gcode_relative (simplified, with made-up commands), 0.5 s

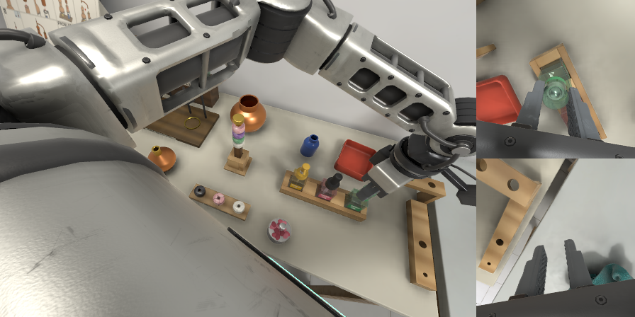R 530 -300 144, 0 0 -100, 86 -51 0, 23. L 409 -86 99, 0 0 -100, -90 43 0, 28. Base. Head 37 57. Camera 96 42 502, 43 33 -84, 60 -80 0

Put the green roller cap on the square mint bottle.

T2 G91 G1 X-0.4 Y0.1 Z-0.4 A0.0 B0.0 C-49.6 S22.9
